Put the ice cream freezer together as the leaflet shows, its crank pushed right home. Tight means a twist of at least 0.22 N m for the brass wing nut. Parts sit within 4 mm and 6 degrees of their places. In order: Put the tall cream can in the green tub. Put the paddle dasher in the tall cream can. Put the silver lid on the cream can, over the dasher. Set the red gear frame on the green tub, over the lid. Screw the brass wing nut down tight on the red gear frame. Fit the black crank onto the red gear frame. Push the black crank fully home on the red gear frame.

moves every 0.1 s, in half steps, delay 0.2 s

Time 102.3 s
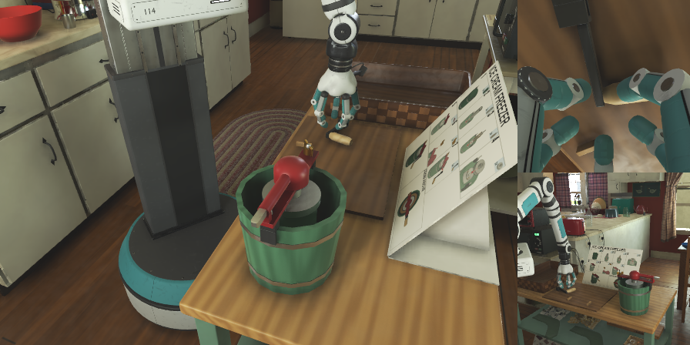C535 R548626492496600502479501402045t500470646i530491646m518525646r482525646l470490646e508470500

R500502516492460506500t500504498i495501498m497496498r503495498l505502498
R500502510495476503500t500501500i499500500m500499500r500499500l501500500
R499500504498490501500t500503499i496502499m497496499r503496499l504501499
R498498501m498497499r502498499
Rt500499501i501500501m500500501r499501501l499500501
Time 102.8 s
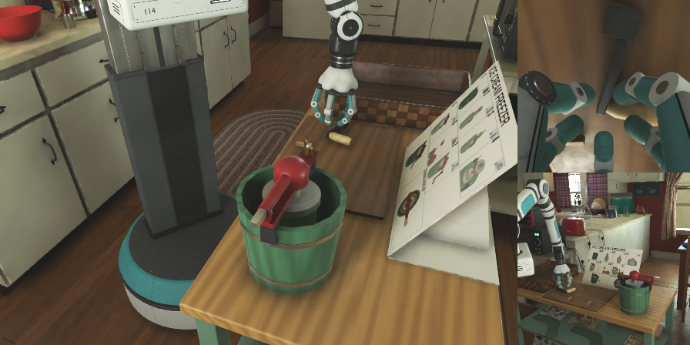C535 R548627496492599492517493402037t500474646i525491646m516522646r485521646l474492646e510472507

Rt500498501
R505488505500498498500m502502501
R519472515500496498500
R528480521500496500500
R528508521500494500500
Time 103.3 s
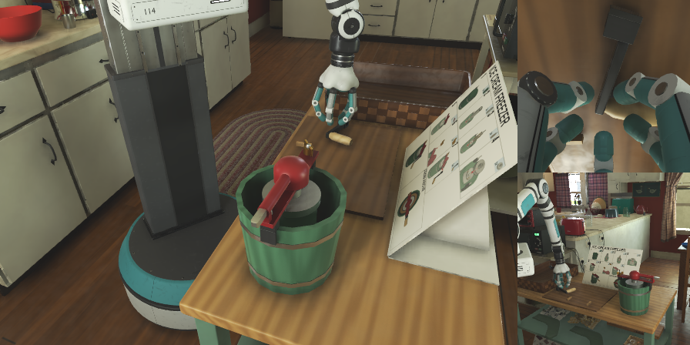C535 R550625497492599492519493402038t500473647i526492647m516522646r484522647l474492647e510472508

R519522515
R509512506500498500500
hold
hold
hold
